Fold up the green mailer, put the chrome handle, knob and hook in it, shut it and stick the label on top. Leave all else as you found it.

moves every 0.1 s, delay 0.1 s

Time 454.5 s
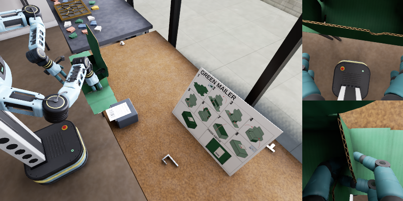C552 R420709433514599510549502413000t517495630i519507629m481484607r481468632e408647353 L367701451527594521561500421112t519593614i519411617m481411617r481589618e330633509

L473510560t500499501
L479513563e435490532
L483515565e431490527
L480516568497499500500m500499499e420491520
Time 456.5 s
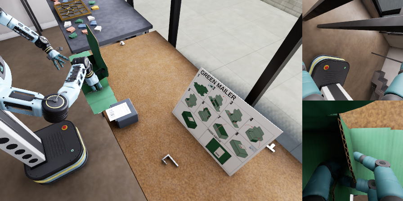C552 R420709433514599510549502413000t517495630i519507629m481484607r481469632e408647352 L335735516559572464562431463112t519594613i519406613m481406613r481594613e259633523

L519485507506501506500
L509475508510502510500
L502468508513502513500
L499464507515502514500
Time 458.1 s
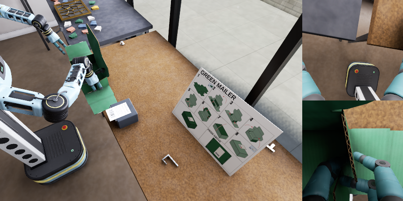C552 R420708433514599509549501413000t518495630i519507629m481484606r481468632e408647353 L343701523532595501561480424112t519594614i519406613m481406613r481594613e253626521

hold
L508494497500503500500t500488508i500513509m500513509r500487509
L515488496500506499500t500487509
L521483495501509499500t500488508m500513508r500487508
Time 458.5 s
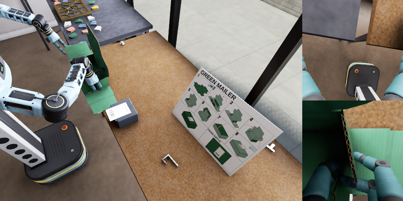C552 R420708433514599509549501413000t518495630i519507629m481484606r481468632e408647353 L344700523532595501560480423112t519588618i519411617m481411617r481589617e254626521

L523482494501509499500t500489507i500510506m500511507r500489507
L524481494501509500500t500491506i500510506m500510506r500489507
L524481494500509499500t500486507i500509505m500513508r500487508
L524483493499508499500t500487504i500514507m500513506r500487506
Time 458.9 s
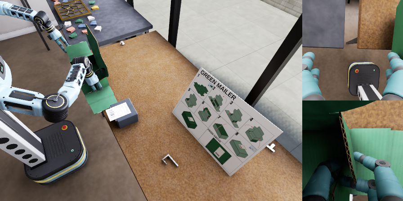C552 R420708434514599509549501413000t518495630i519507629m481484606r481468632e408647353 L352694521533594498551481416112t519573627i519423625m481425626r481575626e259624523

L524485492498506499500t500488502i500513505m500512504r500487504
L525486490498504499500t500487501i500511504m500511502r500489502
L525487489498504498500t500488500i500510502m500514501r500486501
L525488489497503498500t500488500i500514501m500513500r500487500
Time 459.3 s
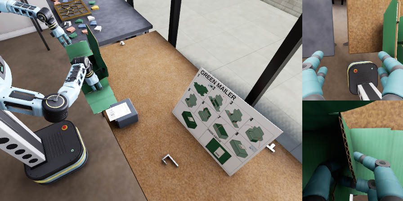C552 R420708434514599509549501413000t518495630i519507629m481484606r481468632e408647353 L359689518534594494545478413103t519556631i519436631m481439631r481561631e266622526

L525489489497503498500t500490500i500513500m500512500r500488500e519501505
L525490487496502498500t500495500i500512500m500511500r500489500e519499503
L524491485496502497500t500496500i500511500m500505500r500495500e518500503
L522492483496502496500t500498500i500505500m500505500r500496500
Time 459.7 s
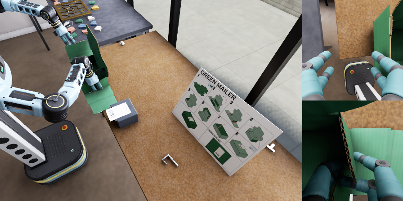C552 R420708434514599509549501413000t518495630i519507629m481484606r481468632e408647353 L367685514536593489541474413078t519545631i519451631m481453631r481546631e272622527

L520493481496502496500i500505500
L519495479495502496500t500491500i500513500m500515500r500485500
L519496478495502496500t500482498i500526497m500527497r500473496
L519498477496502496500t500502500i500499500m500499500r500502500
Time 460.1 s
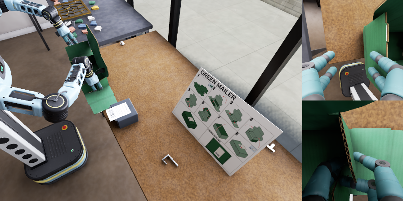C552 R420708434514599509549501413000t518495630i519507629m481484606r481468632e408647353 L374682507540590484538468413061t519538631i519461631m481462631r481538631e277621528

L517499477497501497500t500510500
L516501476498501497500t500515501
L515503476498501498500t500510500
L514505476t500507500
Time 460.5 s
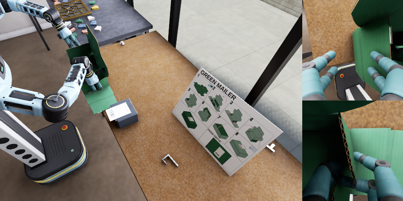C552 R420708434514599509549502413000t518495630i519507629m481484606r481468632e408647353 L380682500543588480535463414069t519543631i519458631m481459631r481541631e283621528

L514508477500500499500t500504499e519498499
L513511478
L513514479502499500500t500497500
L512517479t500496501
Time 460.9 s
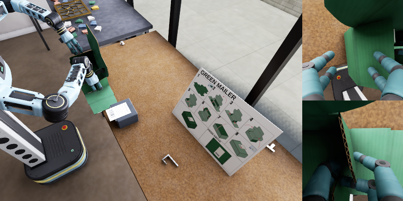C552 R420708434514599509549502413000t518495630i519507629m481484606r481468632e408647353 L384685492544588480535463414075t519548631i519457631m481458631r481540631e289621528

L512519480502499501500t500496501r500505500
L510521482503499502500t500497500r500506500
L508521486504499502500
L505516491r500504500
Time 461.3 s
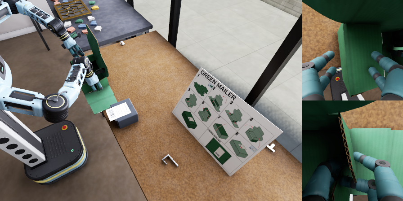C552 R420708433514599509549502413000t518495630i519507629m481484606r481468632e408647353 L387691486543589482536465413070t519543631i519457631m481458631r481543631e296622527

Lr500502500
R501511499
Lr500499500
hold
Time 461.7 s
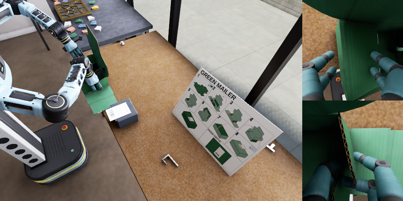C552 R420708433514599509549502413000t518495630i519507629m481484606r481468632e408647353 L388694484542589484537467413070t519543631i519457631m481458631r481546631e300623526

hold
L501503499503499503500t500488500i500511500m500511500r500488500
L501506499505498505500i500512500
L501507498507497506500t500488500i500511500m500511500r500488500
L501507498508497506500t500495500i500505500m500505500r500488500
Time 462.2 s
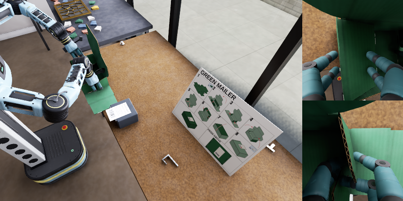C552 R420708433514599509549502413000t518495630i519507629m481484606r481468632e408647353 L388695484539591487539471412051t519533631i519465631m481466631r481539631e301623526

L501507498508497506500t500497500i500505500m500505500r500500501
L501508498509497507500t500495499i500509498m500509498r500491499
L501508498510496507500
L501507498511496507500t500494499i500509498m500509498r500489499
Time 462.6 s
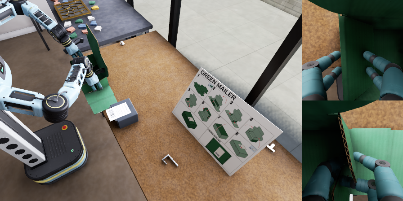C552 R420708433514599509549502413000t518495630i519507629m481484606r481468632e408647353 L388697484533594497544482412040t519527631i519471631m481471631r481536631e307622524

L501506498512496507500i500508499m500509499r500490499e524493489
L501505498511496507500t500503501i500500501m500500501r500493501e524494488
L502503498508497505500r500494500e519495490
Li500498501r500494500
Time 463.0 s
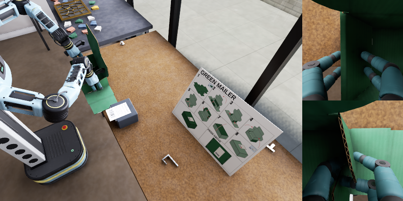C552 R420708433514599509549502413000t518495630i519507629m481484606r481468632e408647353 L387698484525596511549497413036t519525631i519473631m481472631r481531631e315621520

L501502499r500494500
hold
Li500501500
hold
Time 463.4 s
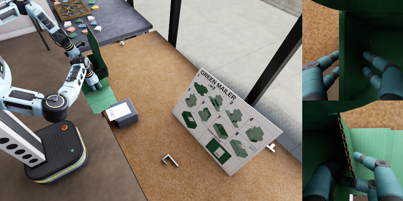C552 R420708433514599510549502413000t518495630i519507629m481484606r481468632e408647353 L388699483523596514550500413041t519528631i519471632m481471632r481528631e317620519

hold
L500501502t500495500r500498500
Lr500499500
L499501503t500495500
L499501503t500494500
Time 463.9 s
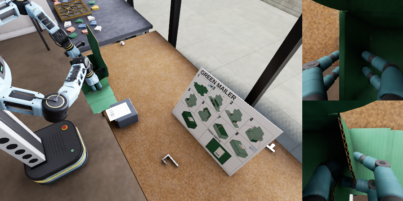C552 R420708433514599510549502413000t518495630i519507629m481484606r481468632e408647353 L387699483523596513550500413037t519524631i519471632m481471632r481529632e317620519

L499501504t500495500
L499501504t500497500r500498500
L499501504t500495498i500510498m500510498r500489498
L499501504r500489497
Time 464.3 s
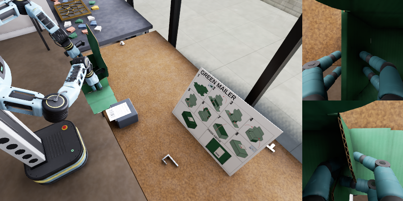C552 R420708433514599510549502413000t518495630i519507629m481484606r481468632e408647353 L387699484524596513550500413033t519521632i519471632m481472632r481530632e316620519

L499500504t500493498i500510498m500510498r500489498
L499500504
L499500504t500494499i500505499m500506499r500493499
Lt500493498i500506498m500507498r500492498
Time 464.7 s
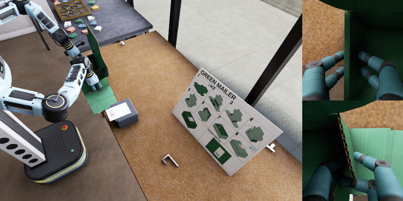C552 R420708433514599510549502413000t518495630i519507629m481483606r481468632e408647353 L386699485524596513549500413021t519517630i519480630m481480630r481523631e316620520

L499500503t500492498i500507498m500508498r500491498
Lt500491497i500508497m500508497r500490497
Lt500491497i500509498m500509497r500491498
Lt500490497i500509498m500510497r500491498
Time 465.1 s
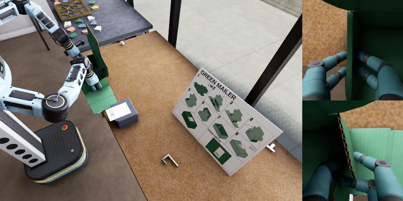C552 R420708433514599510549502413000t518495630i519507629m481483606r481468632e408647353 L386699486523596514549500413014t519514630i519484629m481484629r481517630e315620520

Lt500489496i500510497m500511496r500491497
Lt500489496i500511496m500512496r500490497
L501500500500500500500t500488495i500512495m500513495r500489496
Li500514494m500514494r500487495
L500499500t500487494m500515493
Lt500486494i500516493m500517493r500485494
Lt500485493i500517492m500518492
Li500518491m500519491r500483493
Lt500484492i500520490m500520490r500482492
hold
L500499501t500483492i500522490m500522489r500480491
Lt500482491i500523488m500523488r500479490
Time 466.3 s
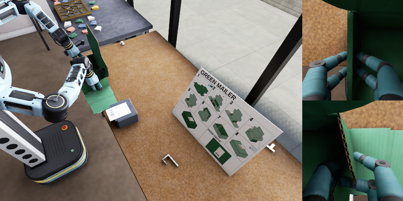C552 R420708433514599510549502413000t518495630i519507629m481483606r481468632e408647352 L386699486524596513549500413010t519512630i519486629m481486629r481515630e315620520

Lm500524487r500478489
Lt500480490i500525487m500525487r500477489
Li500526486m500526486r500476488
Lt500479489i500527485m500527485r500475487
L500499500t500478488i500527484m500528484r500474486
Li500528483m500529483r500473485
L500498500t500477487i500529482m500530482r500472485
Li500530481m500531481r500471484
Lt500476486i500531480m500532480
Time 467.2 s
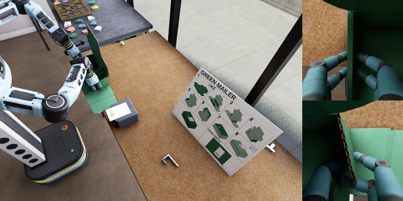C552 R421708433513599510549502413000t518495630i519507629m481484606r481468632e408647352 L386698486524596513549500413010t519512630i519486629m481486629r481515629e315620520

hold
L501499500t500479489i500530481r500477487
Li500528482r500481489
hold
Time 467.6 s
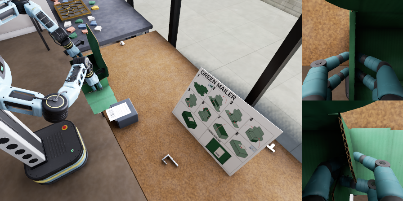C552 R421708433513599510549502413000t518495630i519507629m481484606r481468632e408647352 L386698486523596514549500413003t519508628i519489628m481489628r481508627e315620520

hold
L501501499t500486493i500522488m500523487r500488494
L501502499t500489496i500517492m500517491r500494498
L501504499t500492497i500513494m500514493r500498500
L501504499t500493498i500510496m500511495r500501501
L501504499t500495498i500508497m500509496r500502501
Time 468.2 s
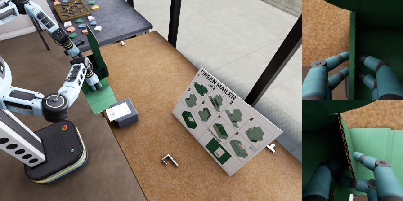C552 R420708434514599510549502413000t518495630i519507629m481484606r481468632e408647353 L386699486524596514549500413004t519509629i519489628m481489628r481510628e315620520

L501505499i500507497m500507497r500503501
L501506499t500496498i500505497m500506497
L501507498i500504499m500505498r500497498
Lt500497499
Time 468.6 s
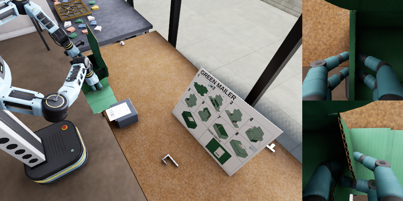C552 R420708433514599509549502413000t518495630i519507629m481484606r481468632e408646353 L386699486524596514549500413005t519509629i519488628m481488628r481512629e315620520

Li500503499m500504499r500497498
L501504499r500500499
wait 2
R501511499 Lt500499499i500502499m500502499
Lt500500499i500500501m500500499
Lt500502500i500498500m500498500r500502500
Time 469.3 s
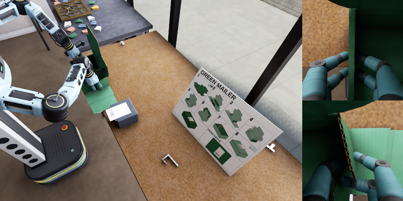C552 R421708433514599509549502413000t518495630i519507629m481484606r481468632e408647353 L386700486524596514549500413006t519509629i519487628m481487629r481510627e315621520

Lt500504500i500496500m500496500r500504500
Lt500514502i500488501m500489501r500512502
L501501500t500524503i500474502m500474502r500525504
Lt500532502i500466502m500466502r500530503
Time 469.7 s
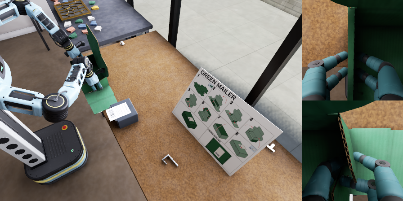C552 R421708433514599509549502413000t518495630i519507629m481484606r481468632e408647353 L386701486524596514549500413016t519515629i519482629m481482629r481514628e315621520

Lt500538501i500460501m500460501r500542502
Lt500538496i500463495m500463495r500541496
Lt500538489i500458485m500458485r500546486
Lt500533484i500468484m500468484r500538481
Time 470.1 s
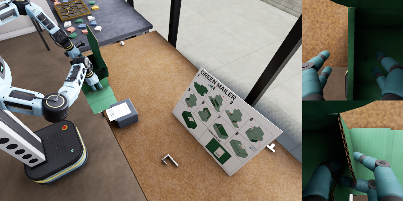C552 R421708433514599509549502413000t518495630i519507629m481484606r481468632e408647353 L386701486524596514549500413101t519558632i519441632m481441631r481556632e315621520

Lt500522487m500479488
L502502502501500500500t500512491i500487490m500487490r500513490
L508507507505499498500t500507494m500493494
L515513513509499495500t500504497
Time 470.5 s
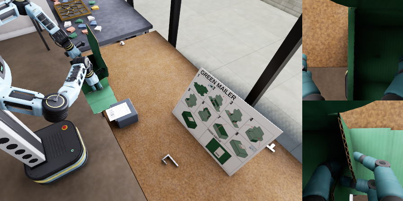C552 R421708433514599509549502413000t518495630i519507629m481484606r481468632e408647353 L386701486524596514549500413112t519591616i519410616m481410616r481591616e315621520

L520517515509499493500m500496497
L521518513508499491500
L516517509505500492500
L510518505
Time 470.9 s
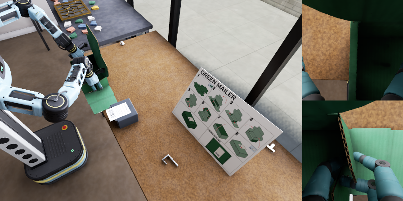C552 R421708433514599509549502413000t518495630i519507629m481484606r481468632e408647353 L392706491529593523551505414112t519595613i519407614m481406614r481591615e319624518

L505519503502500497500
L503520501
L501519501
hold
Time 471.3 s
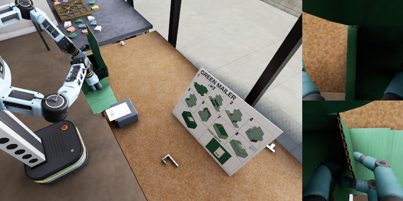C552 R421708433514599510549502413000t518494630i519507629m481483606r481468632e408646353 L394710492533591525551505414112t519595613i519407614m481406613r481591615e320626517

hold
L502515504
R501509500 L502509504
R501507500 L502505504
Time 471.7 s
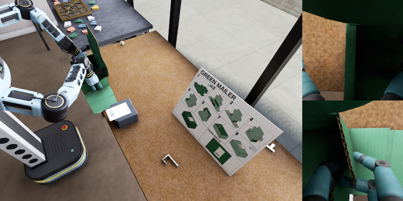C552 R421708433514599510549502413000t518494630i519507629m481483606r481468632e408647353 L394710491531592523550504414112t519595613i519407614m481406613r481591615e320626517

R501504500 L502504504
R501502500
hold
Rr500504498
